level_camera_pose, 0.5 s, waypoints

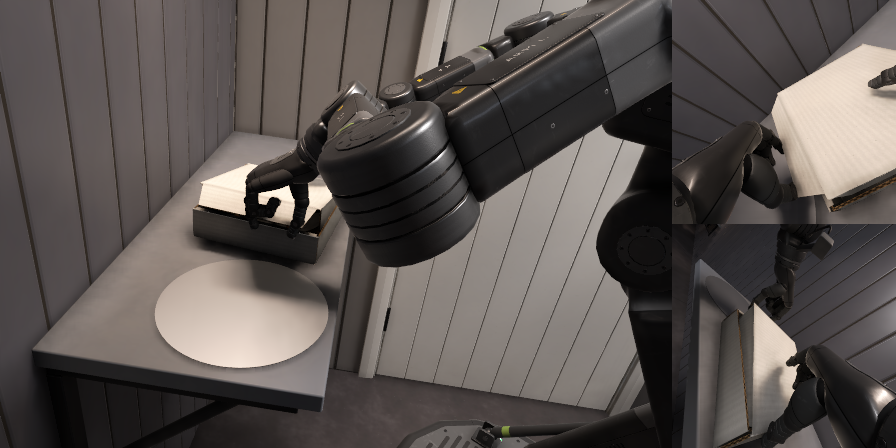R 7 376 878, -49 87 -11, -60 -43 -68, 71, tips 11 -13 122, 15 103 125, 6 44 74, -10 40 66, -21 39 60. L -53 376 674, -1 100 -1, 97 1 -22, 28, tips 14 -17 124, 15 -77 125, 6 -43 74, -10 -40 66, -21 -39 60. Base. Camera 1248, 6 47 88, 99 -12 0
R502594470451587489440457432071t500500500i500500500m500500500r500500500l500500500 L487594419499600499597501478028t500500500i500500500m500500500r500500500l500500500 B500500500

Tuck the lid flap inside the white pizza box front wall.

R502594468451586487440456433049t513514504 L488594424500600502597501477027t506499500i501502500m500500499
